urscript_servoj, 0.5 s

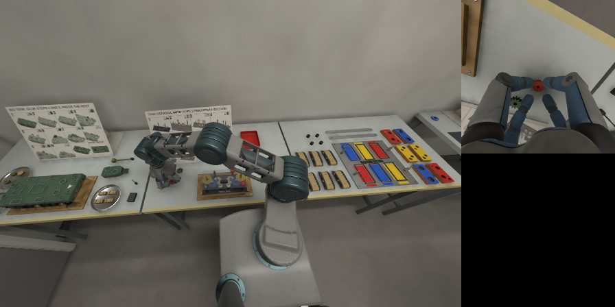R joints 16 -88 59 61 0 60 3, 377 442 37, 1 0 -100, 36 93 0, 32, tips 0 -26 158, 26 0 158, 0 25 157, -26 0 157. Torso joints 573. Base. Camera 12 158 754, 58 -4 -82, -7 -100 0
servoj([0.2718, -1.5332, 1.0300, 1.0567, 0.0084, 1.0510, 0.0521])
rq_move(204)
set_thumb([0.000, -0.026, 0.158])
set_index([0.026, 0.000, 0.158])
set_middle([0.000, 0.025, 0.157])
set_ring([-0.026, 0.000, 0.157])
set_torso([0.573])
set_base([0.000, 0.000, 0.0000])

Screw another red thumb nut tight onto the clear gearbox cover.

servoj([0.2646, -1.5259, 1.0685, 1.0597, 0.0079, 1.0075, 0.0525])
rq_move(221)
set_thumb([0.000, -0.019, 0.158])
set_index([0.021, 0.000, 0.158])
set_middle([0.000, 0.021, 0.157])
set_ring([-0.021, 0.000, 0.158])
set_base([0.000, 0.000, -0.0001])
